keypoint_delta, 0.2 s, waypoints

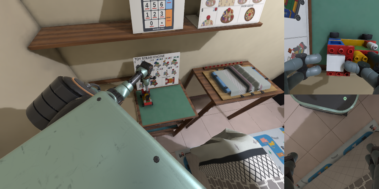R 274 997 -264, 0 100 0, 48 0 87, 126, tips 0 -75 146, 12 74 147, -12 74 147. L 27 717 543, -1 100 0, 22 0 -98, 37, tips 0 29 130, 12 -25 131, -12 -25 130. Base. Head 44 56. Camera 1625, 0 83 56, 100 0 0

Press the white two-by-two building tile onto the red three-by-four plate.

R500500500500500500500500500t500500500i500500500m500500500 L500497499499500505501500497t500499499i500499500m500499500 B500500500 E499500
